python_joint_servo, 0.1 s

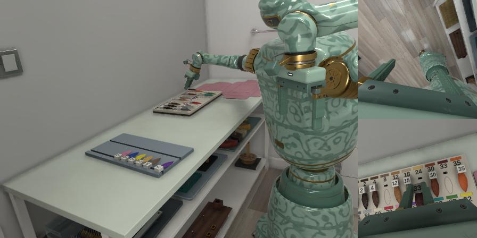R joints 131 115 -102 75 -129 83 -17, 299 -808 92, 35 -33 -88, -71 -70 -2, 22. L joints 28 128 7 132 163 -98 67, 336 334 250, -4 0 -100, 1 -100 0, 110. Torso joints 194. Base. Camera 750 869 490, -21 -92 -33, -96 25 -10
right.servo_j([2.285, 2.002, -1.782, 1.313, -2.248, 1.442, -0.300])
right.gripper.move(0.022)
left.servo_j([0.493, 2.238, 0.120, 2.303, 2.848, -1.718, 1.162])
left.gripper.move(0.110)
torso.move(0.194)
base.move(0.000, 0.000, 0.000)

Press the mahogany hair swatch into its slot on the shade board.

right.servo_j([2.283, 2.003, -1.779, 1.318, -2.251, 1.444, -0.297])
right.gripper.move(0.000)
left.servo_j([0.493, 2.236, 0.117, 2.302, 2.845, -1.719, 1.160])
base.move(-0.029, -0.026, 0.001)
